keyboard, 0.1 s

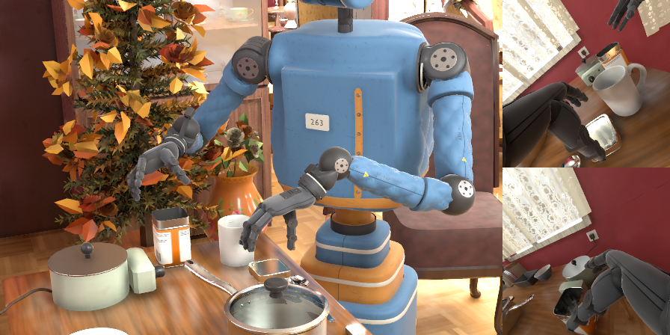R -223 558 1654, 28 44 -85, -95 0 -31, 96, tips 17 -10 123, 29 103 125, 6 104 125, -18 104 121. L 19 649 1503, -24 97 -8, 89 26 37, 93, tips 17 8 123, 29 -101 125, 6 -102 125, -17 -102 121. Camera 1458, -1 30 95, 100 3 0

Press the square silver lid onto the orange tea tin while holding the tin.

L> x1
